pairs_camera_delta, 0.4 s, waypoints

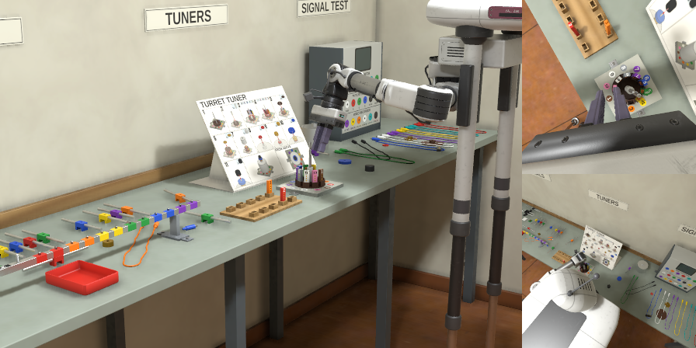R 172 -79 2445, -29 96 2, -59 -20 78, 17. Base. Camera 659, -1 -97 -24

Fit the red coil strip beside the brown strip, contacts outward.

position x=-12 y=-6 z=-22 rotation rx=-0.1 ry=+18.7 rz=+4.9 | base forward=+0 left=+0 turn_left=+0.0
